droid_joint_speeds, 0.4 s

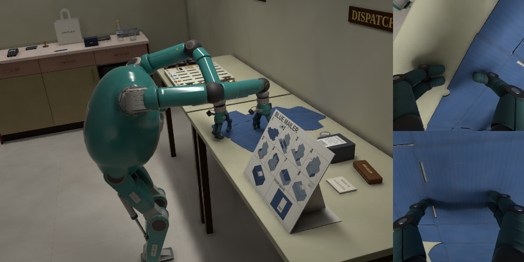R joints 104 27 -87 40 98 -81 -77, 649 -104 21, 3 -3 -100, -36 93 -4, 115, tips 0 -67 146, 12 65 146, -12 66 146. L joints 130 17 -117 86 113 -56 -51, 451 -60 2, 10 10 -99, 70 70 14, 45, tips 0 32 129, 12 -30 129, -12 -30 129. Torso joints 446. Base. Camera 137 -1888 879, 9 91 -41, 99 -13 -9

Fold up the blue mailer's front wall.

[0.00, 0.00, 0.00, -0.01, 0.00, 0.00, -0.01, 0.09, 0.000, 0.000, 0.000, 0.000, 0.000, 0.000, 0.000, 0.000, 0.000, -0.06, 0.03, 0.01, -0.10, 0.00, -0.04, -0.12, 0.62, 0.000, 0.000, 0.000, 0.000, -0.003, 0.003, 0.000, -0.002, 0.002, 0.000, 0.000, 0.000, 0.000]
